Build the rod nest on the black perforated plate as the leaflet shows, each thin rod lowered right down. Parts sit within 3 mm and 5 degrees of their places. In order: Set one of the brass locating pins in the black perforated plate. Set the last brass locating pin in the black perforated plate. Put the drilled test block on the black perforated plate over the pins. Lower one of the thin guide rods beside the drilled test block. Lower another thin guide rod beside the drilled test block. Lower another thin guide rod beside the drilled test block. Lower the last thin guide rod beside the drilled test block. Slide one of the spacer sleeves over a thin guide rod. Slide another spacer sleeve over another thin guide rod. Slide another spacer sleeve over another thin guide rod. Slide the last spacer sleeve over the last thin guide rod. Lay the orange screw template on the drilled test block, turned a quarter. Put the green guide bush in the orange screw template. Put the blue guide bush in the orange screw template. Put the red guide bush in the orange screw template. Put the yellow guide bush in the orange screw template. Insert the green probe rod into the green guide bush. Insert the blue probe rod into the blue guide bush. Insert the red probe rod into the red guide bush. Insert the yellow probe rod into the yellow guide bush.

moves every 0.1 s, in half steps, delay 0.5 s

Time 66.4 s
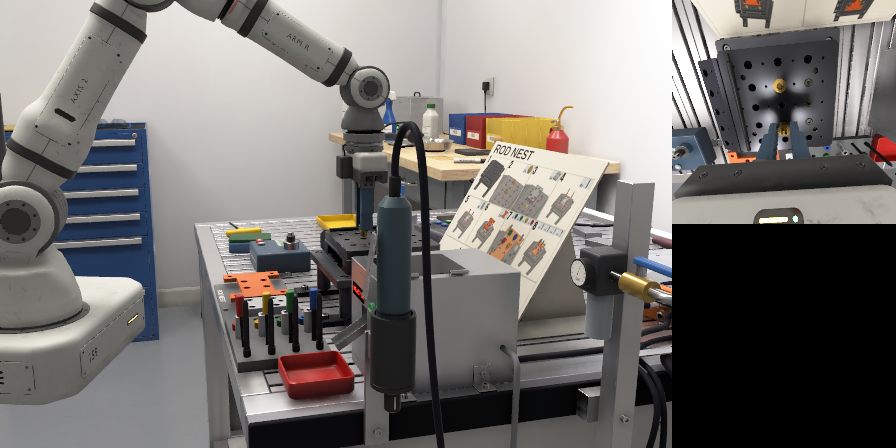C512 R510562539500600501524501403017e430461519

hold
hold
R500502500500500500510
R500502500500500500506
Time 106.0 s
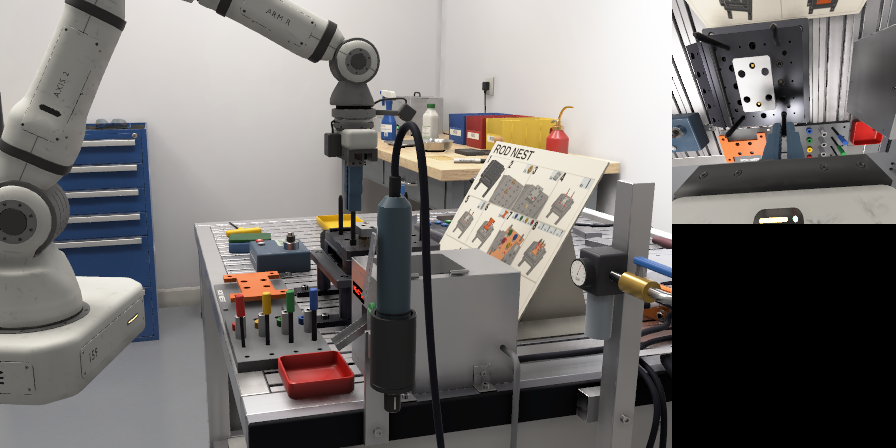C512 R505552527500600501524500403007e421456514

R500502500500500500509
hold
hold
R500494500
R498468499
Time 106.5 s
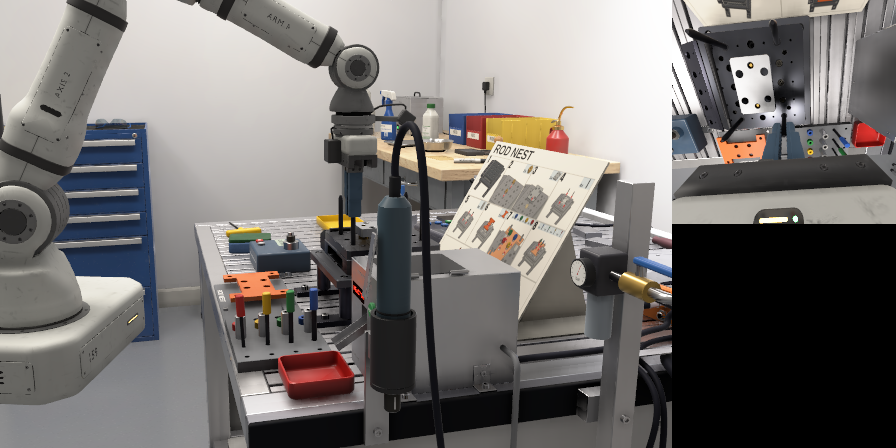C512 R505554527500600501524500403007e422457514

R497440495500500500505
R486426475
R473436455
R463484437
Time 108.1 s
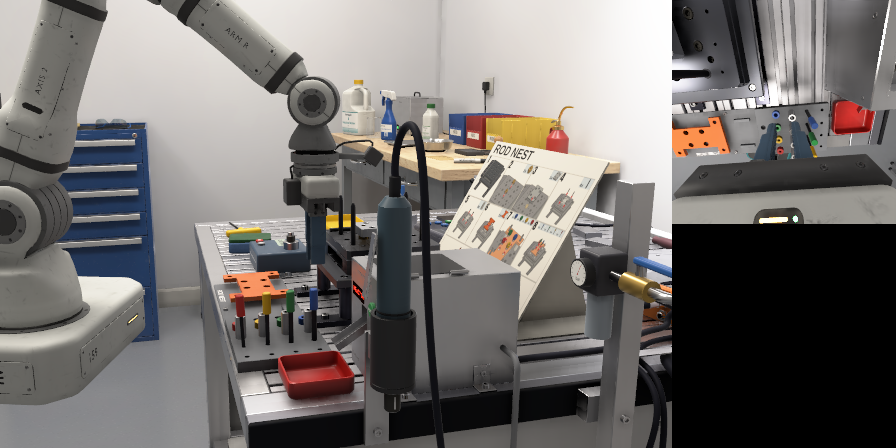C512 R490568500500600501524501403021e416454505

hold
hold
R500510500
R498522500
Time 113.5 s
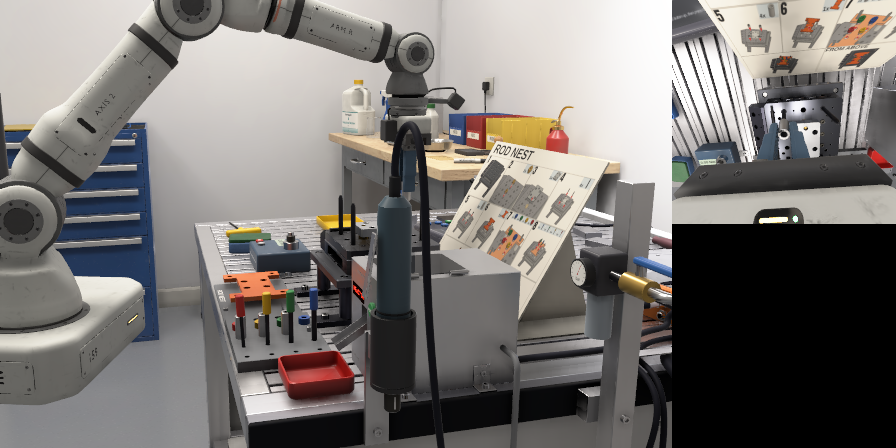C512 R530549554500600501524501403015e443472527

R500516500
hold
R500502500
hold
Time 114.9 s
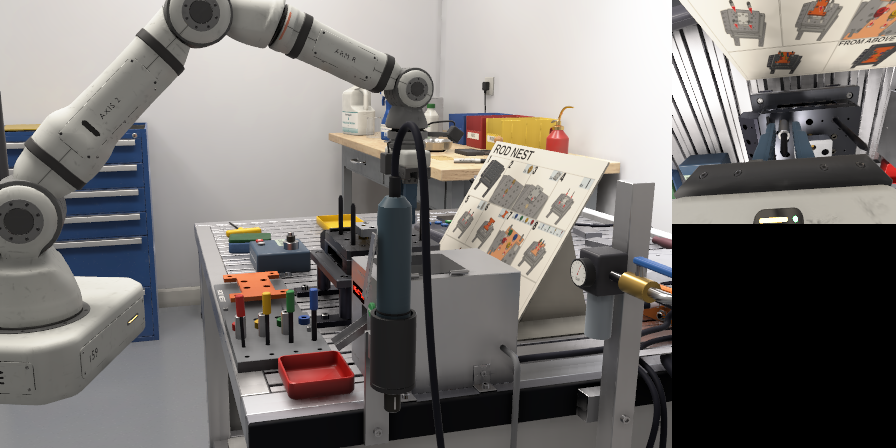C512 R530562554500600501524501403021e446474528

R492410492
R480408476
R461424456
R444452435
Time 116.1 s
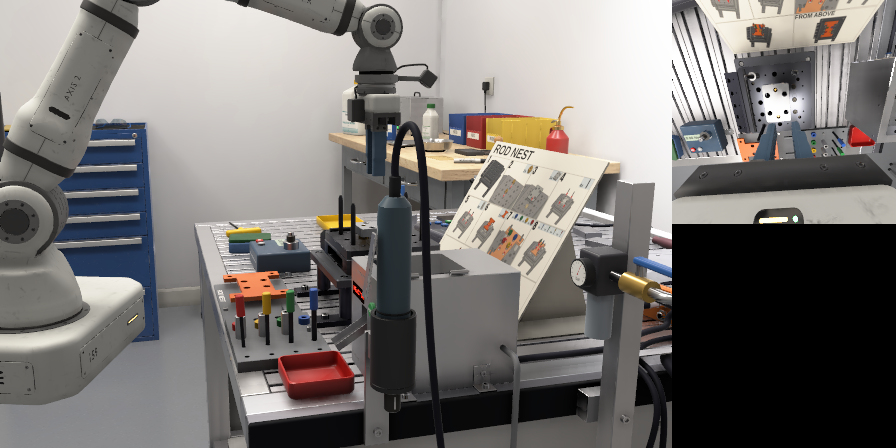C512 R515538536501600501524501403021e426459517

R443560433
R446564436
R449570438
R454576445
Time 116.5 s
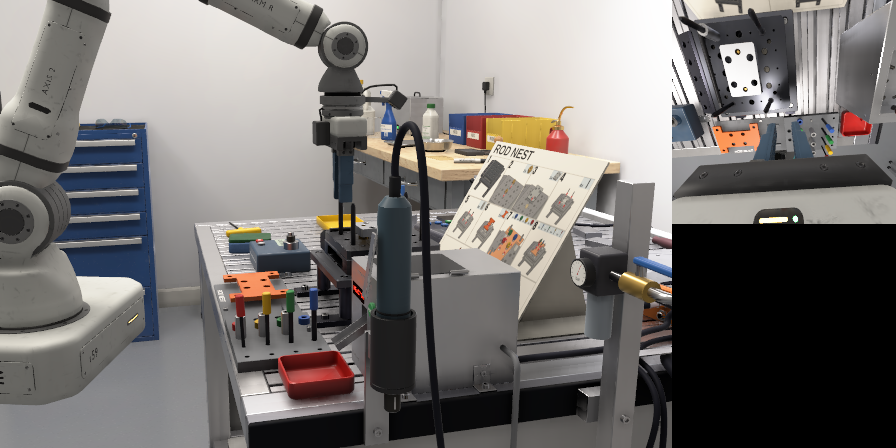C512 R499547518500600501524501403021e415454511

R461582454
R472576467
R483560481
R492538492
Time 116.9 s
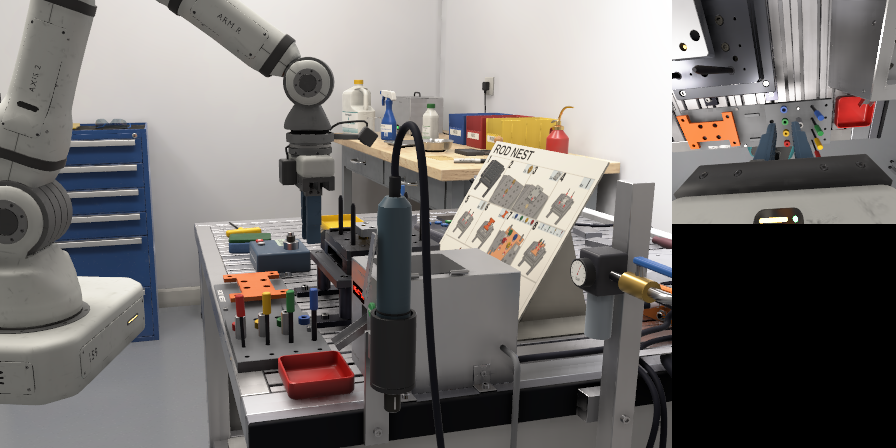C512 R487561504500600501524501403021e409452507

R498516499
hold
hold
hold
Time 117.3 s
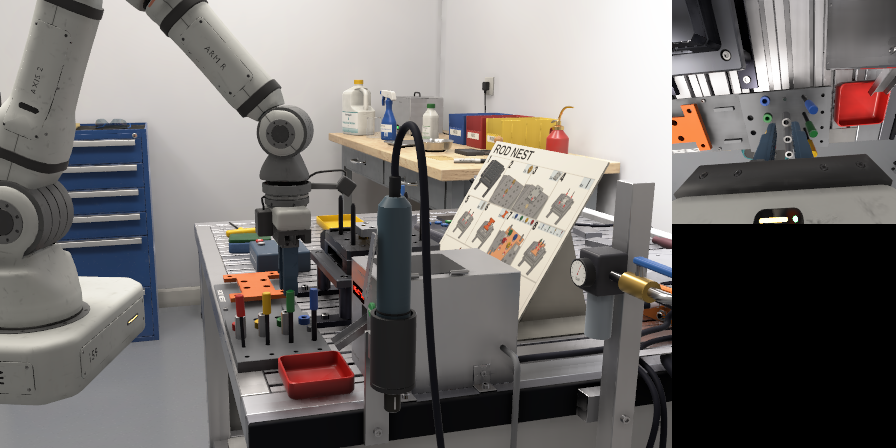C512 R480576495500600501524501403021e413453504

R500510500
R500522500
R500528500
R502524500
R500516500
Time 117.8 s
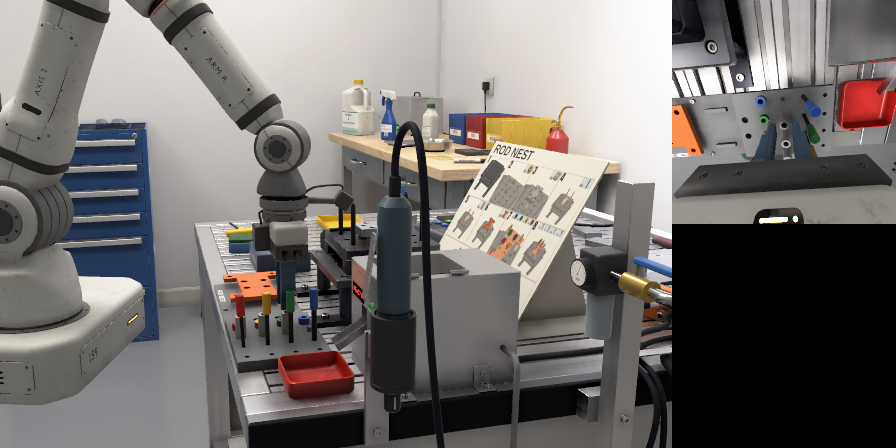C512 R479581494500600500524500403021e416454503

R500510500
hold
hold
R500500500500500500479
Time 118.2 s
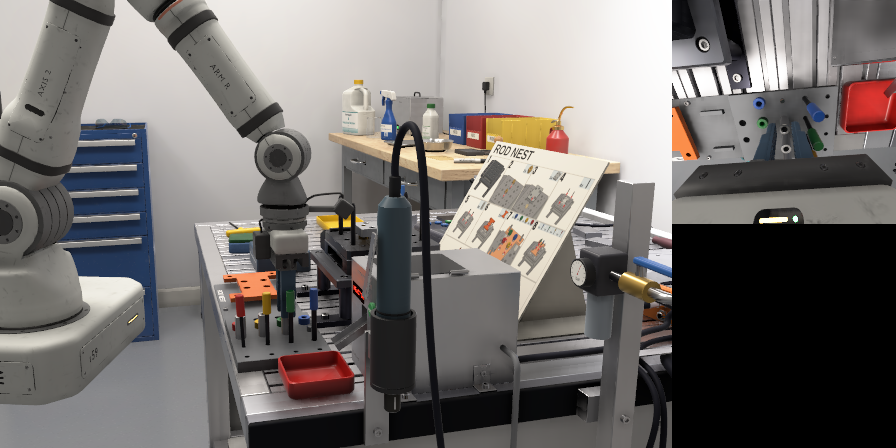C512 R479585494500600500524500403021e419456502

hold
hold
hold
R500494500
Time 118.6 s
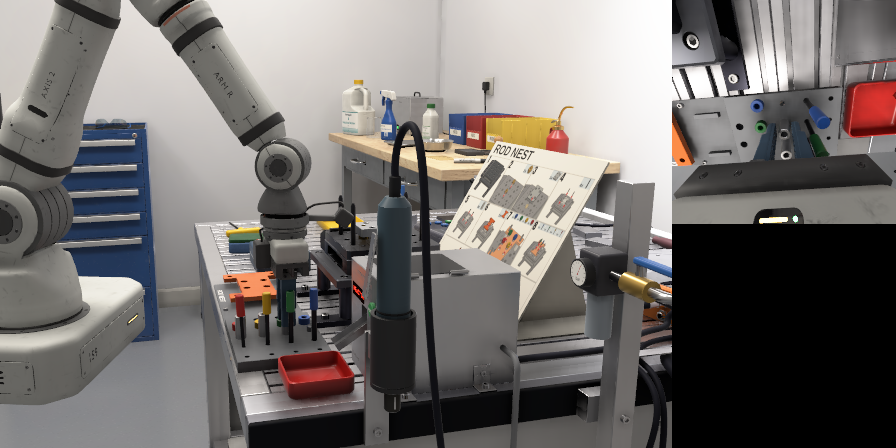C512 R479587494500600500524500403021e421456502

R502472501
R508446506
R525426519
R542422531
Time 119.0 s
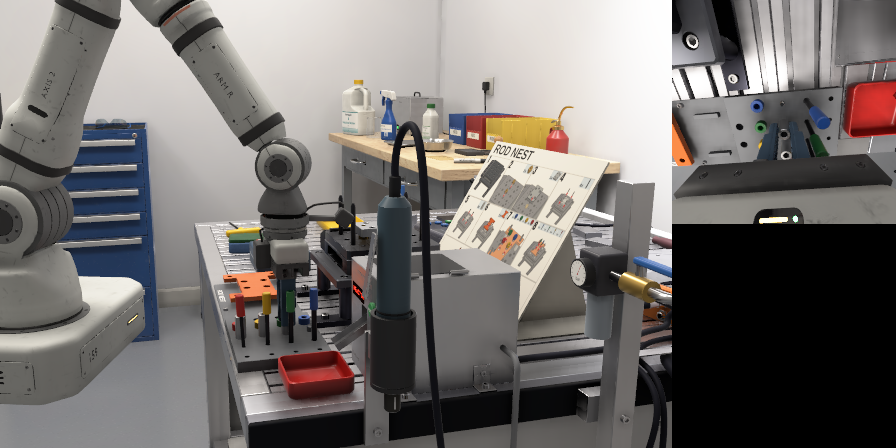C512 R479587494500600500524500403015e421456502

R557424540
R562430545
R567434548
R569438550
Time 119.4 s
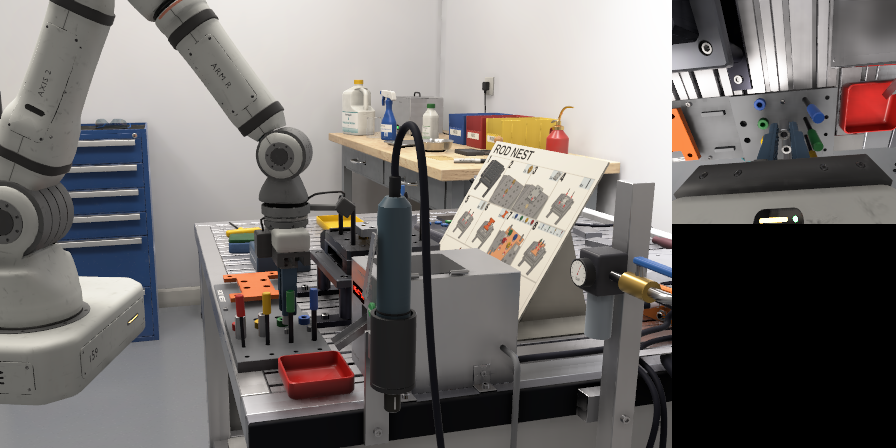C512 R480581495500600500524500403015e417455503

R569442552
R569444552
R572448553
R574450553
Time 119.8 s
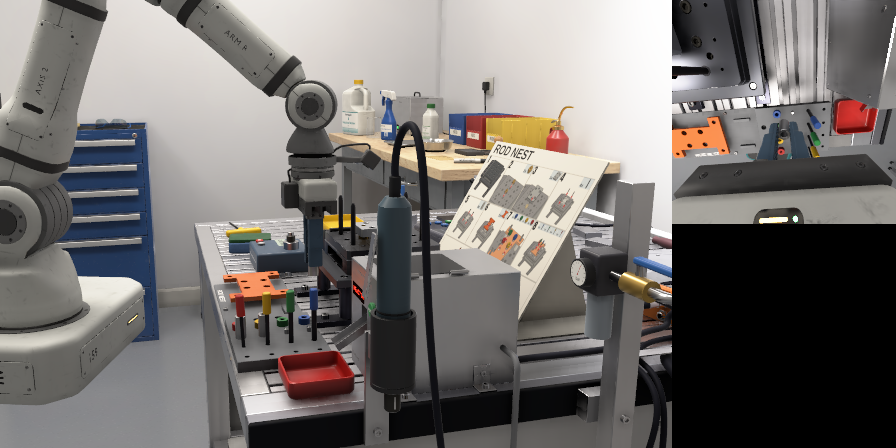C512 R491565503500600500524500403015e415454506

R576454554
R577460556
R577470556
R572482553
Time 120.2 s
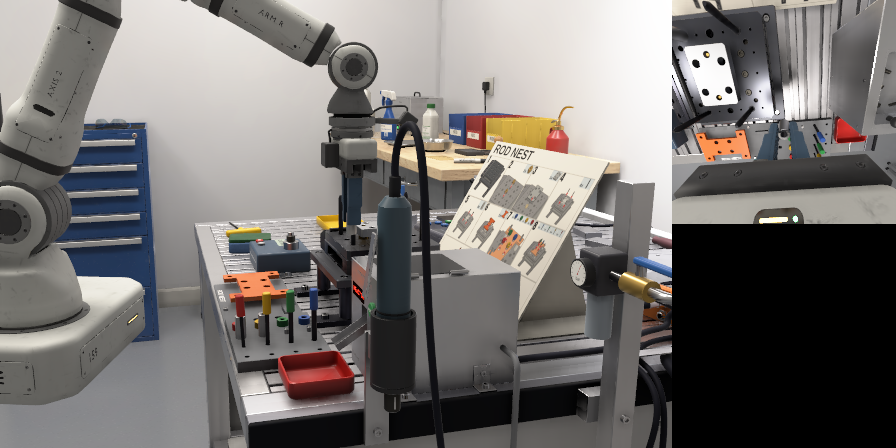C512 R506552514500600500524500403015e421456510

R552502539
R532518523
R512516509
hold
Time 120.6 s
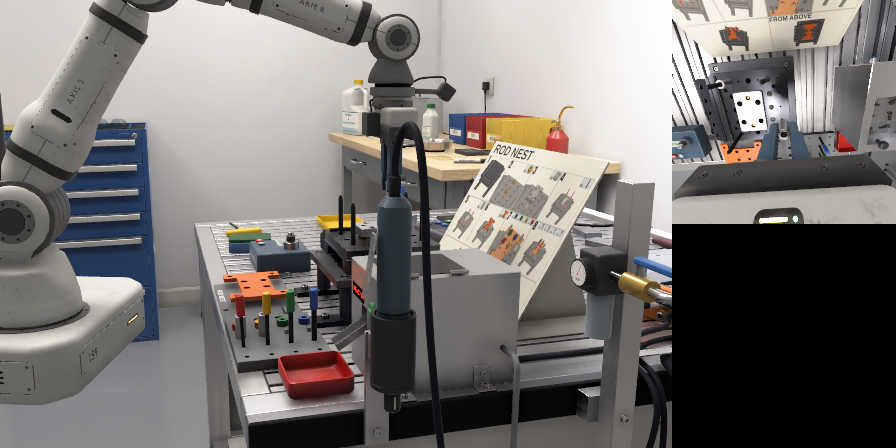C512 R522542525500600500524500403015e433463514

hold
hold
R502504500
R500508500
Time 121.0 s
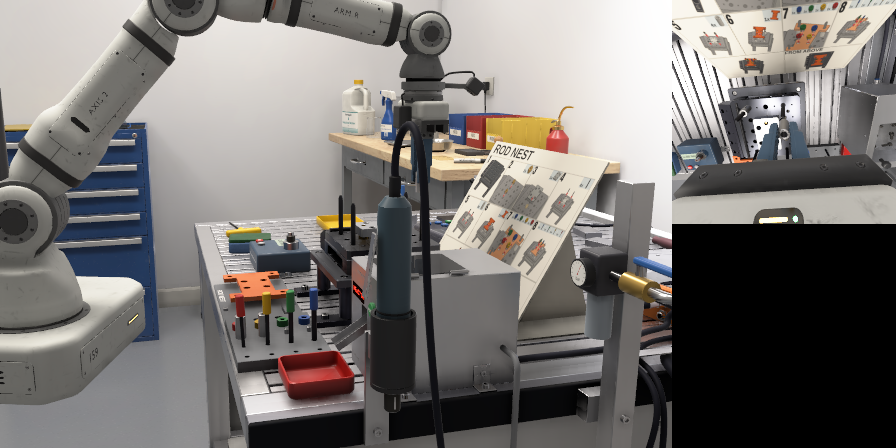C512 R534542534500600500524500403015e443471519

R500510500
R500510498
R500512498
R500514500
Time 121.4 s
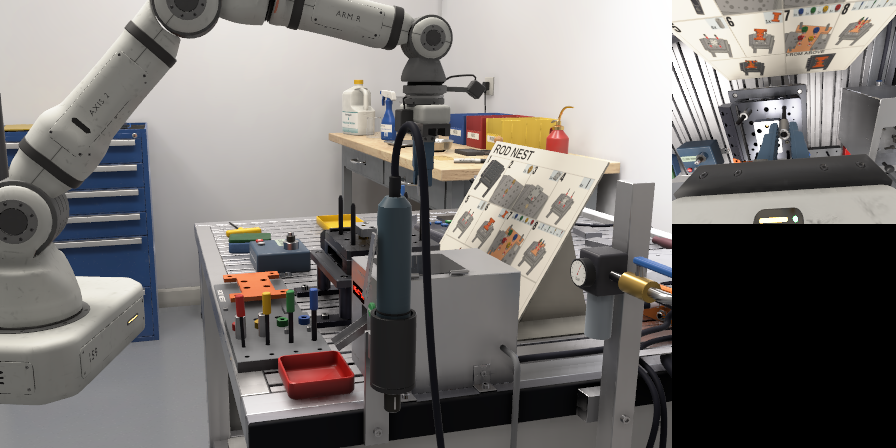C512 R534543535500600501524501403015e444471519

R498526500
R498540500
R500546500
R500544500
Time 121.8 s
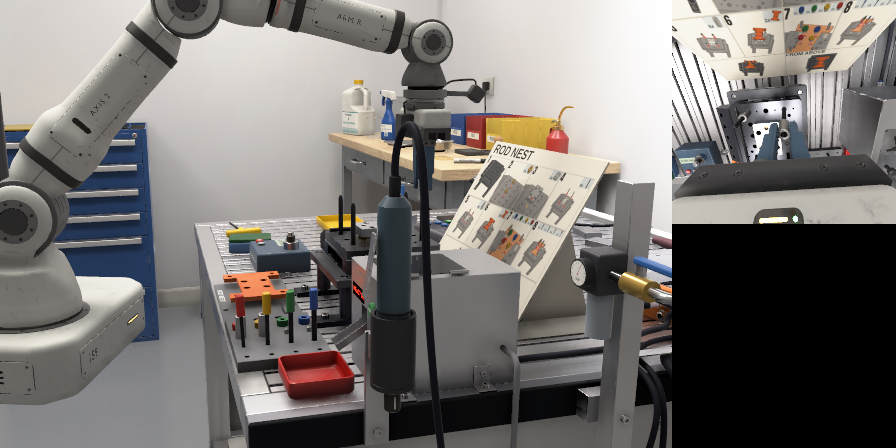C512 R535545534500600501524501403015e444471519

R500544500
R500542500
R500530500
R500516500
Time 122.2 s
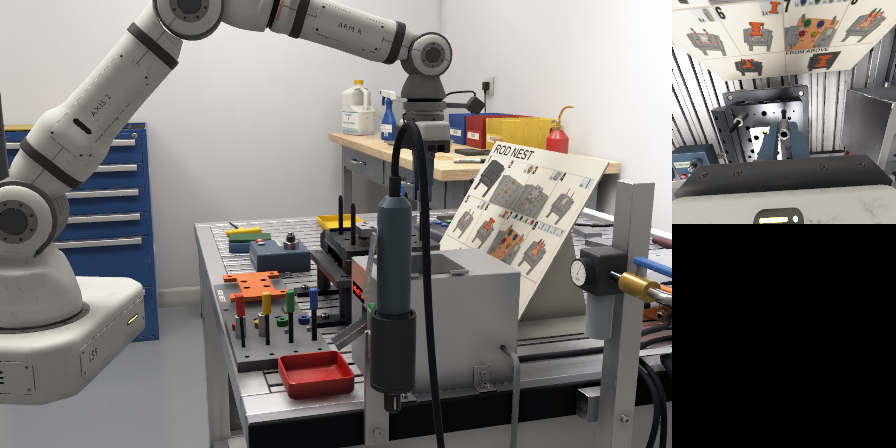C512 R534549534500600501524501403015e445472519

hold
hold
R500502500500500500510
R500502500500500500506
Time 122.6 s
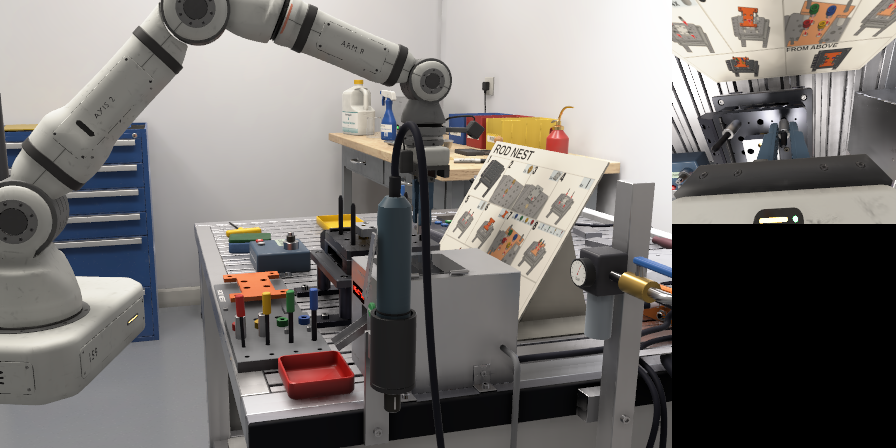C512 R535560534500600501524501403015e447474519

hold
hold
R498482500
R498452500
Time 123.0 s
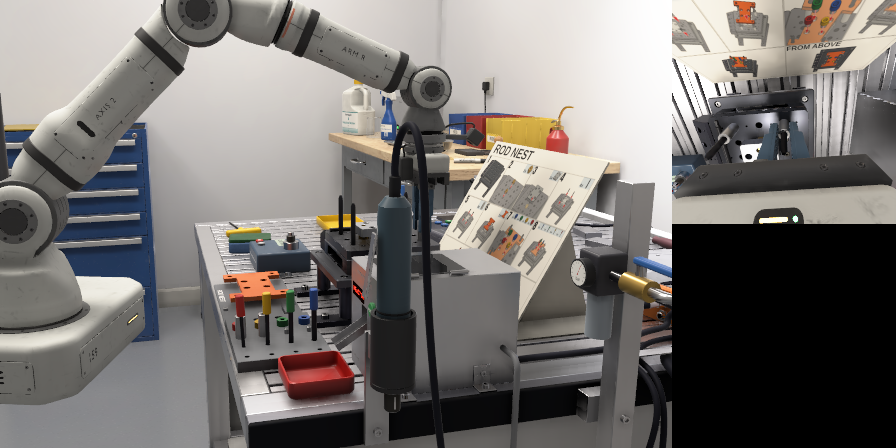C512 R535562534500600501524501403015e448474519

R495422497
R488404493
R468410479
R439436459
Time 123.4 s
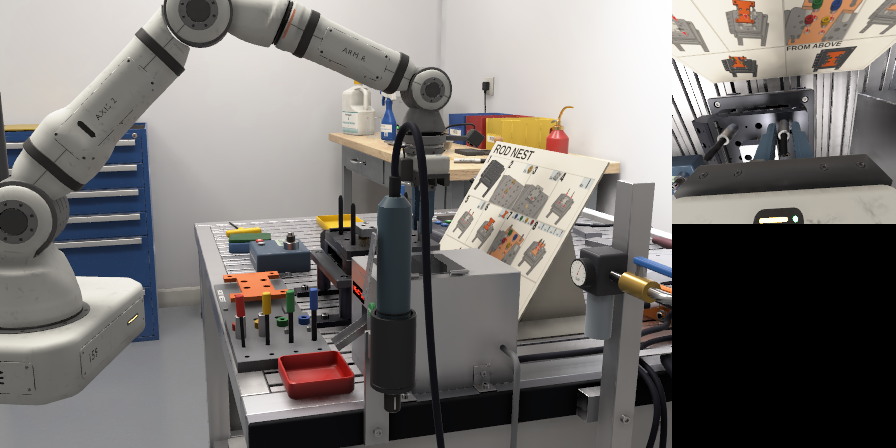C512 R535562534500600501524501403021e448474519

R418470445
R410500441
R410524441
R412538440
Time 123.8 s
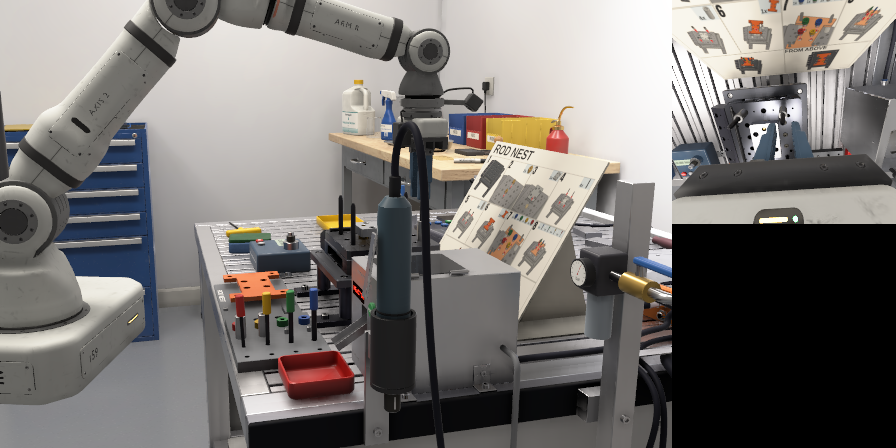C512 R533545533500600501524501403021e444471518

R415544442
R418550445
R418556447
R420560447
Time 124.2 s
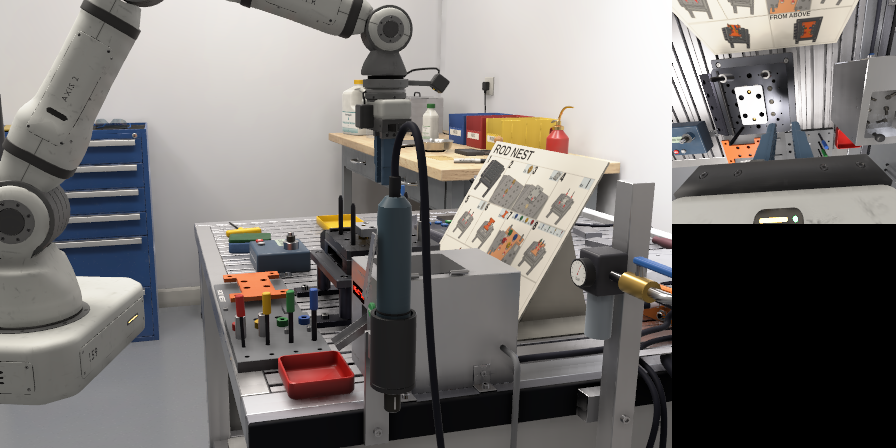C512 R515541522501600501524501403021e428460513

R422564448
R427568449500500500500
R432572454
R437576457
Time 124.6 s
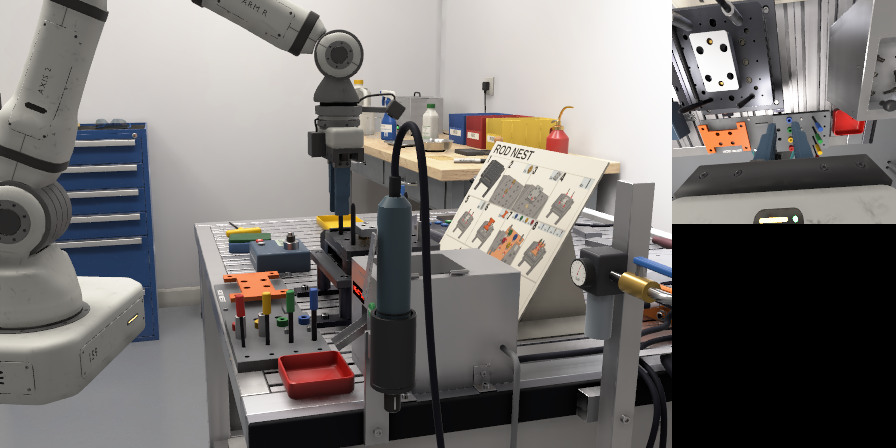C512 R497551509501600501524501403021e414453509

R449572467
R468560479
R485540489
hold
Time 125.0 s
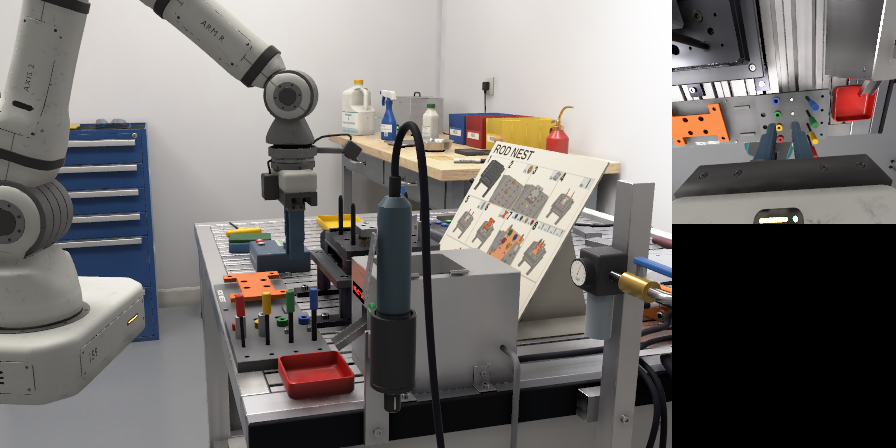C512 R483563500501600501524501403021e407451506

R498502500
hold
hold
R500512500
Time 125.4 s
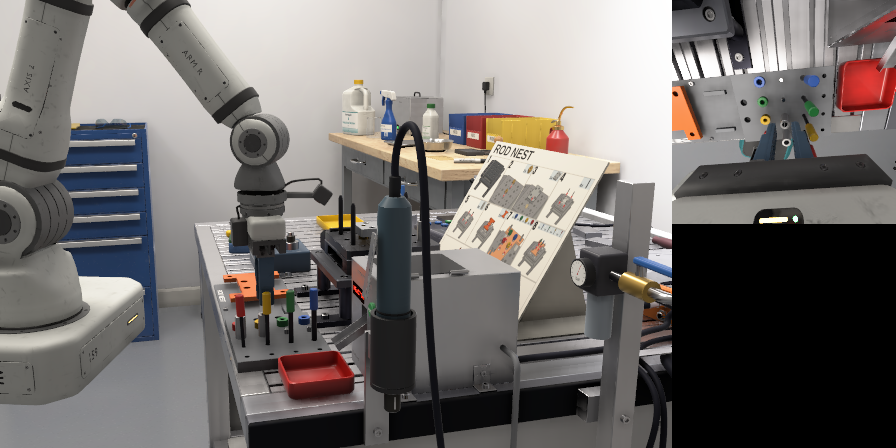C512 R472580492501600501524501403021e409452503

R500522500
R500526500
R500524500
R500518500
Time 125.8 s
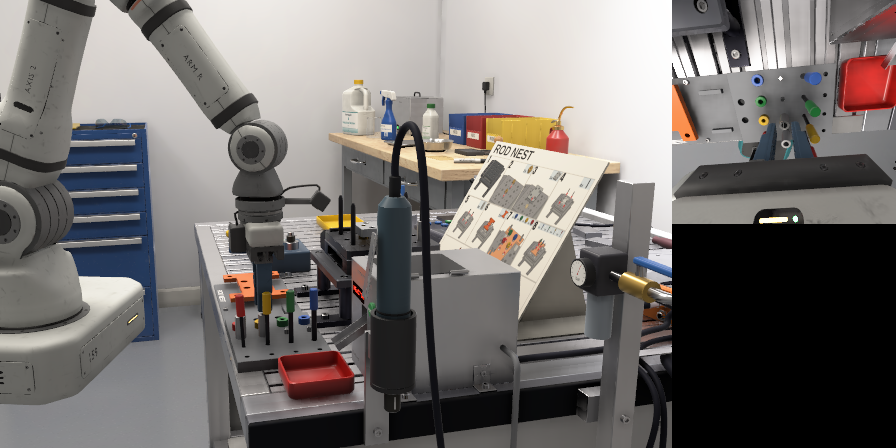C512 R471581492501600501524500403021e410452503

R500510500
R500504500
hold
hold
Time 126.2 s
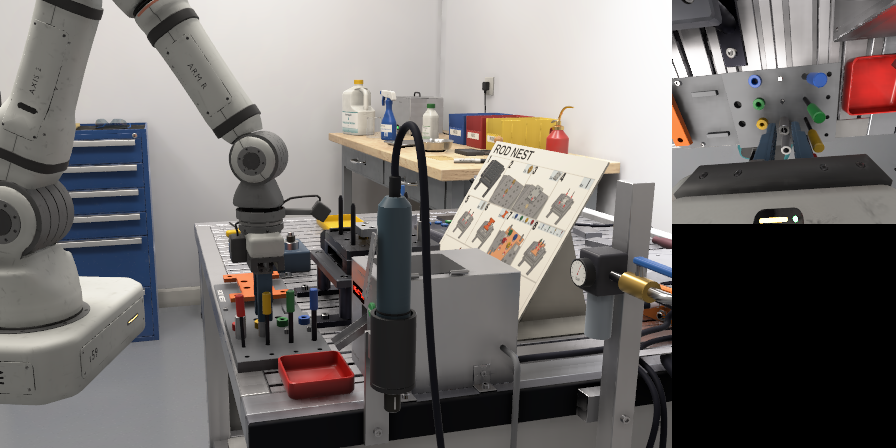C512 R471585492500600501524500403021e414453502

R500500500500500500479
hold
hold
hold
hold
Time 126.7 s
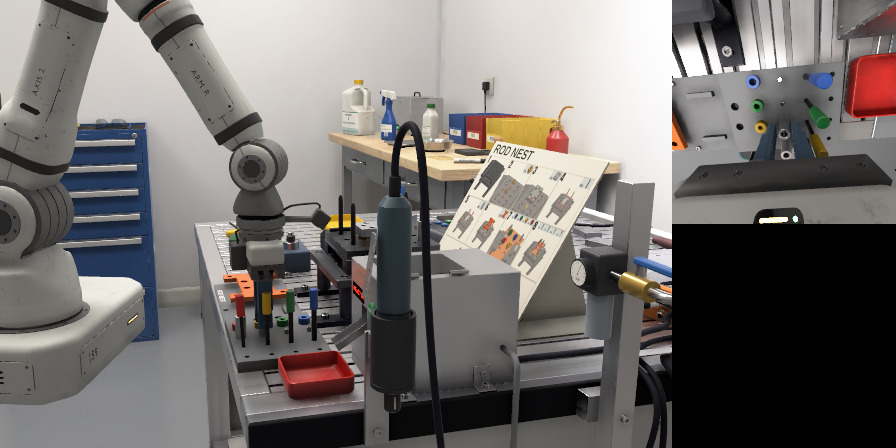C512 R471587492501600501524500403021e416454502

hold
R500494500
R501468504
R505440511
R515420529
R526416549
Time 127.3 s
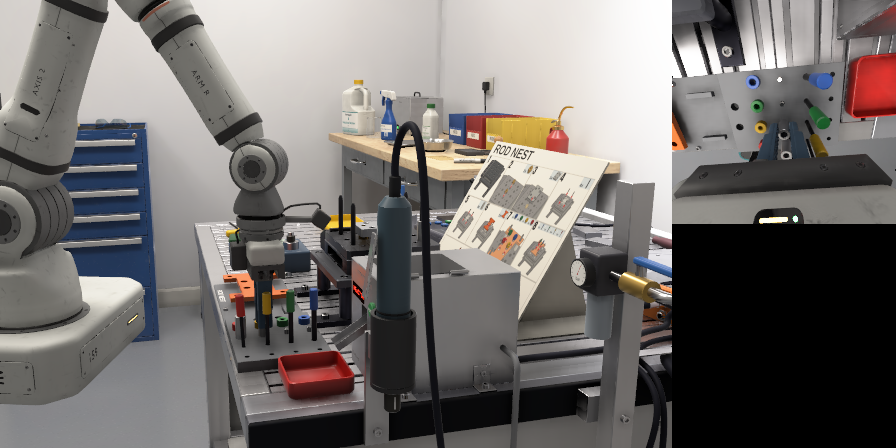C512 R471587492501600501524500403015e416454502

R535418564
R539424571
R540428575
R543432578
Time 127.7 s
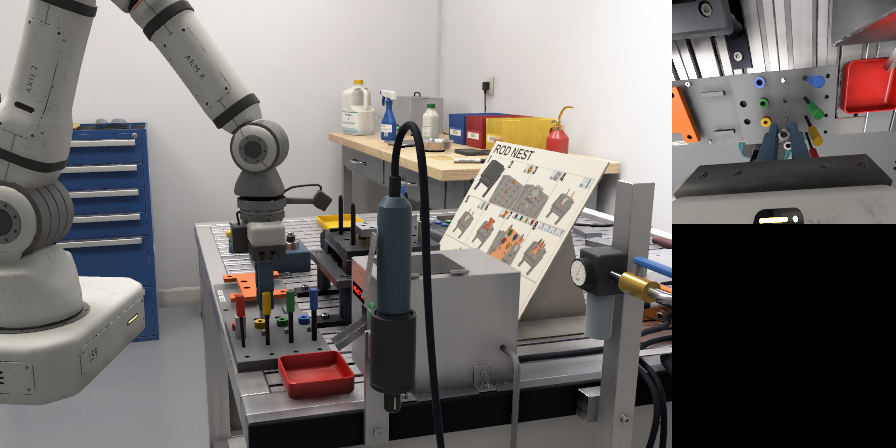C512 R472579494501600500524500403015e411452503

R543436580
R544440582
R546444584
R546448586
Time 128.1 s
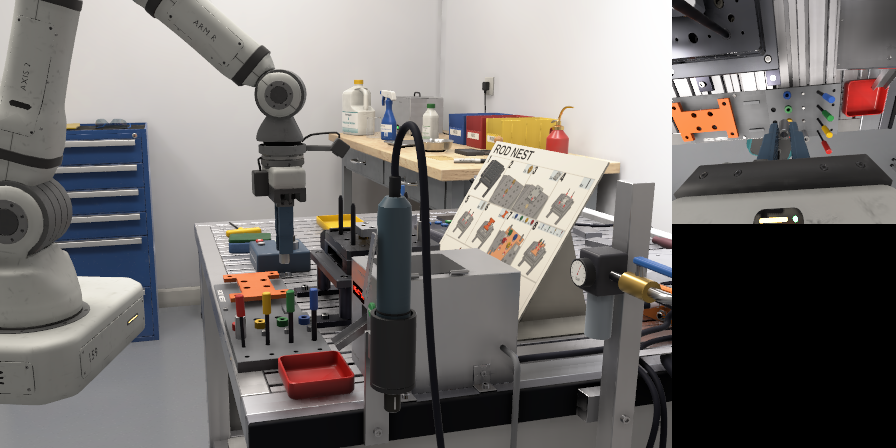C512 R480561508501600500524500403015e403450507

R547458588
R546472584
R535498564
R522518540
